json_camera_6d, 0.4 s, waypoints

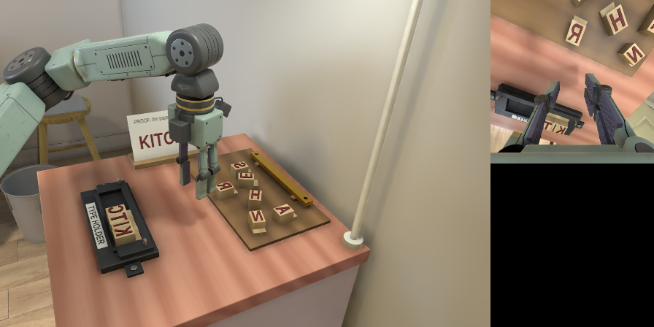R -94 33 723, -7 86 51, 79 36 -50, 42. Base. Camera 495, 6 -85 -52
{"arm": {"position": [-0.094, 0.033, 0.723], "rotation": [0.610, -0.371, 0.700, 0.790, 0.358, -0.498], "gripper": 0.042}, "base": [0.000, 0.000, 0.000]}

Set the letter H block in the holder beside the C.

{"arm": {"position": [-0.016, 0.027, 0.746], "rotation": [0.985, -0.031, 0.169, 0.161, 0.515, -0.842], "gripper": 0.042}, "base": [0.000, 0.000, 0.000]}
